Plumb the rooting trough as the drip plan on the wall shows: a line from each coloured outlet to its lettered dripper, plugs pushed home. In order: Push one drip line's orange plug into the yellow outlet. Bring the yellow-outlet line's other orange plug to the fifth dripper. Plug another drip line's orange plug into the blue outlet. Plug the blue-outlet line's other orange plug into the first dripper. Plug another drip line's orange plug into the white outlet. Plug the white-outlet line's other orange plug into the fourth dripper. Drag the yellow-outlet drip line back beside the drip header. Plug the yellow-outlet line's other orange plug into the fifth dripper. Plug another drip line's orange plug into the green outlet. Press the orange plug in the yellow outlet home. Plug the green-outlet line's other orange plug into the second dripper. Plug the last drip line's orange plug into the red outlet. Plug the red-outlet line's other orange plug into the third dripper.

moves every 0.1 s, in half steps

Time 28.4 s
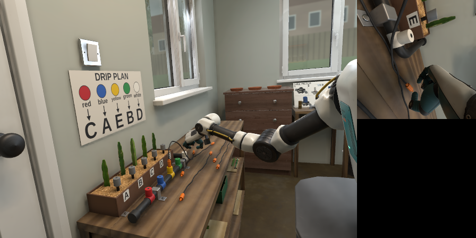C510 R515596531511582556402500520014t517526606i517567607m506544574r490540566l478539559e580566437

R500518496500502498500
hold
hold
hold
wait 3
R500502502500494500500
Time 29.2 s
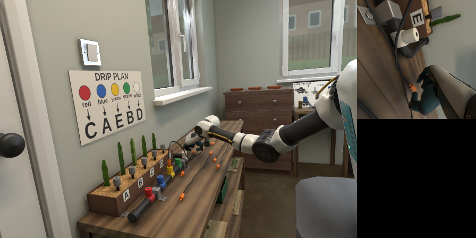C510 R515598531512582556402500520014t517526606i517567607m506544574r490540566l478539559e579566436

R498506506500488500500
R500512508500488500500
R500514504500490502500
R500516500
R500512498
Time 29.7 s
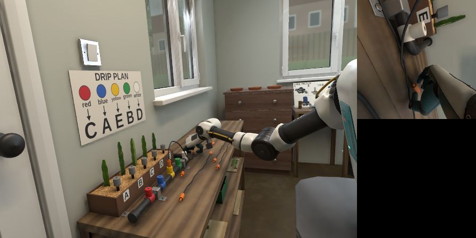C510 R514602533507582557401500512014t517526606i517567607m506544574r490540566l478539559e579564437

hold
hold
hold
Rt500505500i500495500
hold
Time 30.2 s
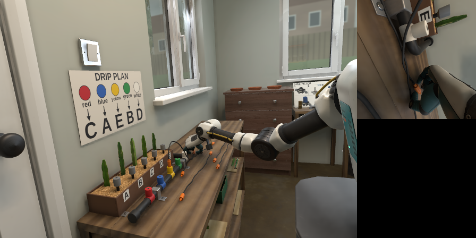C510 R514603532507582557401500512011t517528606i518565608m506544574r490540566l478539559e578564437

Ri500495500
Ri500495500
Rt500502500i500495500
Rt500502500i500495500
Rt501503500i501495500
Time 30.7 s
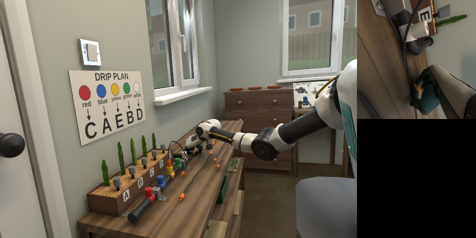C510 R514603532507582557401500512004t517532607i518558608m506544574r490540566l478539559e578564437

Rt501504498i501495498
Rt502515492i503486491m500500498r500500497l501500498
Rt503525485i505478483m500500497
Rt503525483i505477482m500500497r500500497l501501497
Rt503522487i504480486m500500497r500500497
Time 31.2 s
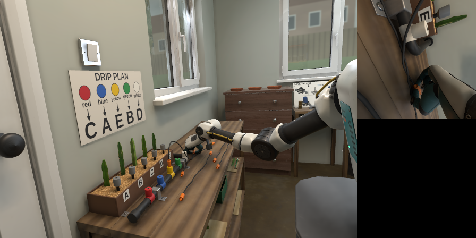C510 R514603532507582557401500512002t518534606i519557608m506544571r490540563l479540557e578564437

Rt502517490i503483489m500500497r500500497l501500498
Rt501513493i502487492m500500497r500500497l500500498
Rm500500497r500500497l500500498
Rm500500497l500500498
Rt503515492i500485490m500500497r500501497l500501498
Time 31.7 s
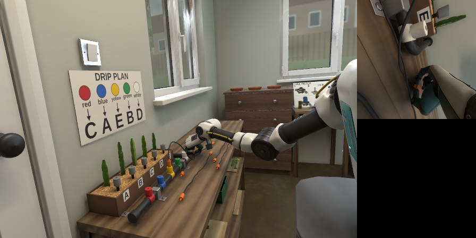C510 R514602533506582557401499512001t516535606i522557608m506544566r490540559l479540553e578564437

Rt504517490i500482488m500500497l500501498
Rt505520488i502480486
Rt504519489i503481487m500501498r499501499l500501498
Rt504515492i503484490r499501499
Rt502513493i503486492m500501499
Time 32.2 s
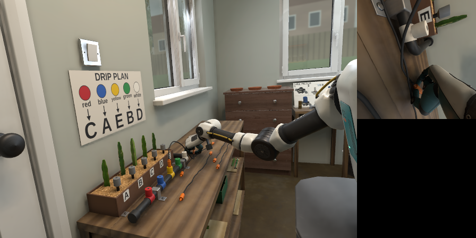C510 R514603532507582557401500512001t517535606i518557608m506545563r490542556l478542551e578564437

Rr500501499
hold
R502492498
R502484498
R502470496
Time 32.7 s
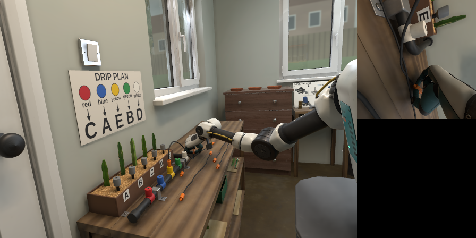C510 R514602533507582557401500512002t517534606i518557608m506545562r490543556l478542550e579564437

R500452492498502502500
R501440488492506508500
R501434480481510515500
R501434472471514523500
R502428464463520528500
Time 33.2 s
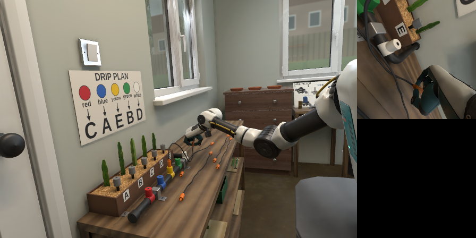C510 R514589528501590544402491520002t517535606i518557608m506545562r490543556l478542550e582563440

R502422458457522532500
R504418456454524536500t502516491i503484489
R504418456454524536500t503519489i504481487
R504418458454524536500t504521487i505479485
R502420458454522536500t504523485i504477483
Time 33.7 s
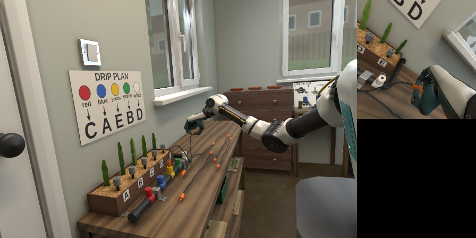C510 R514572518481597515413477543001t517535605i519557608m506545562r490543556l478542550e591561444

R500424458454522536500t505525483i506475480
R494430458454524536500t505526483
R480442461454524536500t505525483
R466456464454522536500t504521487i505478484r500501499
R447474470454522536500t504517490i504482487m500501499
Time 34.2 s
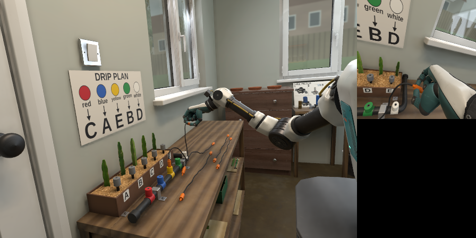C510 R508557507451585484433474569001t516535606i518557609m506545562r490543555l478542550e599559447

R433486473454524536500t503513493i503485490
R423496477454524536500i503486491
R417502476454524536500m500499500
R415506476456524536500m500499501
R417508476456522534500r500500501
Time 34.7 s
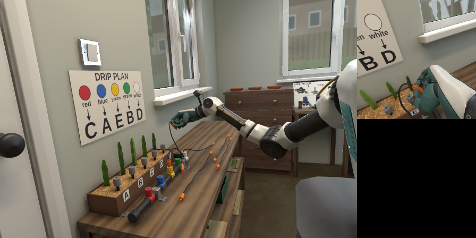C510 R487557502424557469454488588001t517535606i518557609m506545562r490543555l478542550e588564441

R423512479461522532500t503515492i503485490
R435522481465520526500t503516491i504483489
R455542484475514519500t503515492i503485490
R474552489485508513500t504517491i504483488
R490548494494504508500t503515492i503484489r499500499
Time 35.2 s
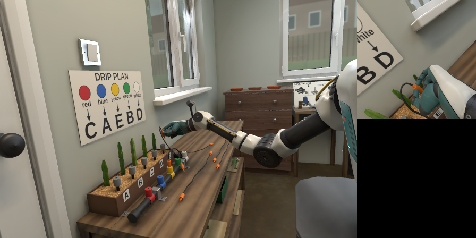C510 R475565499412535468466501594001t517535606i518557609m506545562r490543556l478542550e579569433

R496532496t503514493i503486491
R498512496500502500500t502513493
hold
Rt503513494
R502496498
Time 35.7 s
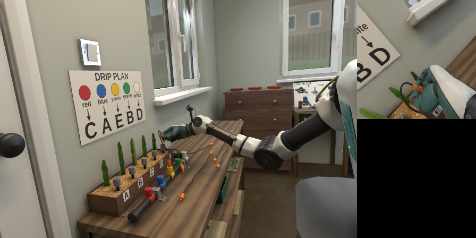C510 R474568498412535468467502594002t517534606i518556609m506545562r489543555l478542550e579571431

Ri503487492
Rt502513493
hold
hold
hold
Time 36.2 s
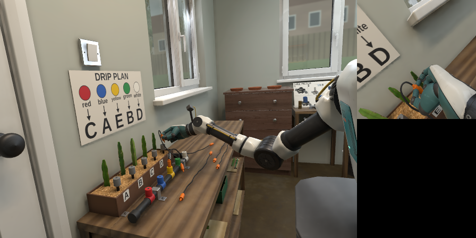C510 R474568499412535468467502594002t518534606i518556609m506545562r489543555l478542550e579571432

hold
R502494496
hold
hold
hold
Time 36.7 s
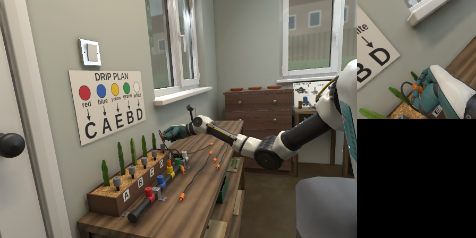C510 R474568498412535469467502594002t518534606i518556609m506545562r489543555l478542550e579571432

hold
hold
hold
R498498498496500510500
R498502498491500518500
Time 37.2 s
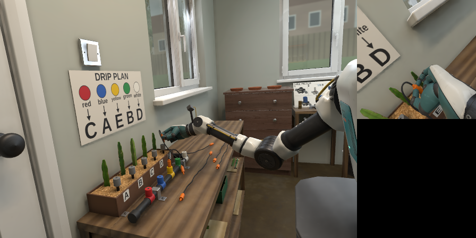C510 R474568498411531468467502594002t517534606i518556609m506545562r489543555l478542550e579571432

R498504500487500523500
R498500500487500523500
R498498498491500516500
R498502496
R500506496
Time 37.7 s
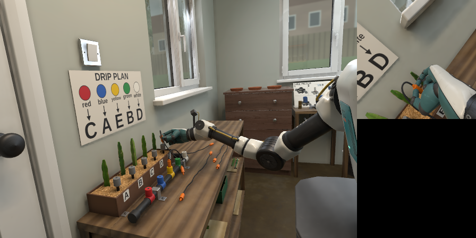C510 R473569499408517466466505594002t517534606i518556609m506545562r489543555l478542550e581572432

R500510496
R502512496504500502500
R502514494508500502500
R502514494t502516492i504484490l500500501
Rt501519490i504482488
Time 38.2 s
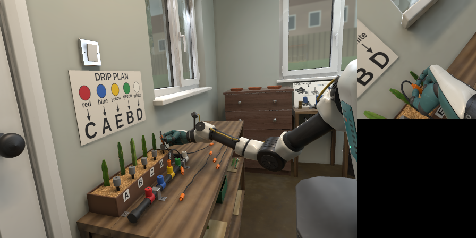C510 R473570499407517467467500594001t519534606i518556608m506545562r489543555l478542551e581572431

R500512496500500498500t502521487i505480485
Rt502523485i505478483
Rt502525483i506476481
Rt502526482i506475480
hold
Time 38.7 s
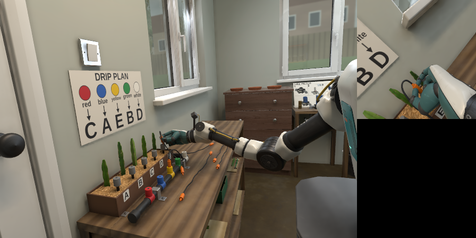C510 R473570499407517467467500594001t519535606i519557608m506545562r489543555l478542551e580572431

hold
hold
R502514494502500498500
R504522494514500495500
R504532496526498491500
R504542496533498489500
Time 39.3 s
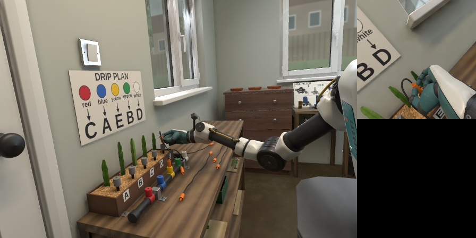C510 R473571499408523469466489593000t522536606i519557608m506545562r489543555l478542551e580572431

R504548496531498489500
R504542494518498491500
hold
R504522496
hold
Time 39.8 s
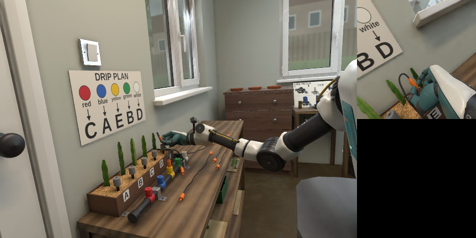C510 R473575499409530471465480591000t526537606i518557608m506545562r489543555l478542551e580572431

hold
R504516494490502502500
R506512494482504505500
R504506494478504509500
R504502494476504509500t496525481i506473479
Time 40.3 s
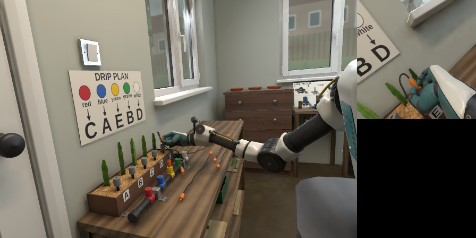C510 R473574499407523471467488594000t525537606i518557608m506545562r489543555l478542551e581573431

R504496494475504511500
R504492494477504511500
R504484494486504507500
R502480494
R502480494t498523483i506475482
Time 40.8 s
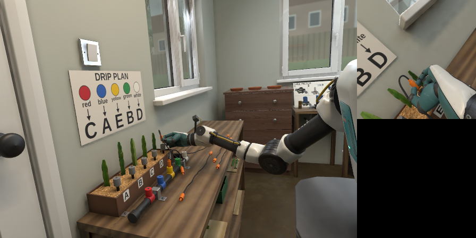C510 R474572499405514471470498595000t524537606i518557609m506545562r489543555l478542551e582574430

Rt497519487i505479486m500501498r500501499l500501499
Rt496515491i504482490
Rt496513492i503484491m500500499
Rm500499501l501499500
R500496498
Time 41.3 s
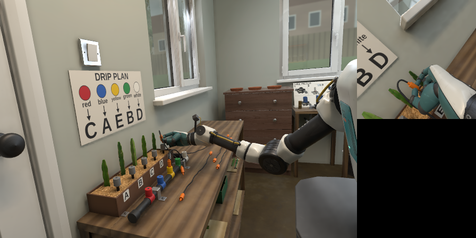C510 R474571498405514471470498595001t520535607i519557610m506545561r490544555l478542550e582575429

hold
Rm500500501r500499501l501500501
hold
hold
R502498498494490504500
R500500498490480506500
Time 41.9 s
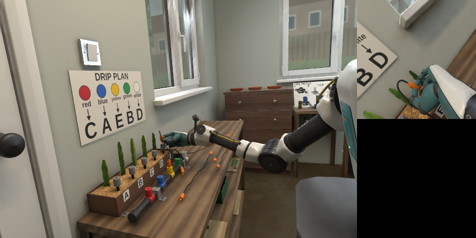C510 R474572498406512467467500594001t520535607i519557610m506545562r490543556l478542551e582574430

R502498500488474507500t500516491i503483489
R502498500488474507500t500519488i503480486
R502498498492482506500t501521486i505478484
R502500498t502523484i506476482
R502504494
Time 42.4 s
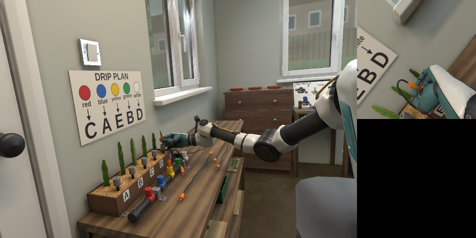C510 R474573498412505453454504588001t520535607i518557610m506545562r490543556l478542551e580566437

R502508496502500500500t501519488i505480486m500501499r500501499l500500499
R502510496504500502500t500515492i504484490
R502512496506500502500t500516491i504483489
R504510496506502502500t500519488i504480486m500499500
Rt500521486i505478484m500499501r500500501l500500501
